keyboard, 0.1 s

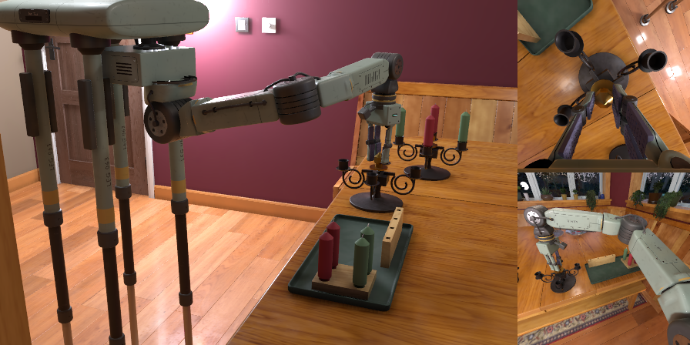R 337 406 1434, 0 100 0, -57 0 82, 28. Base. Camera 1324, 0 30 95, 100 0 0

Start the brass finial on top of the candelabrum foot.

> x9
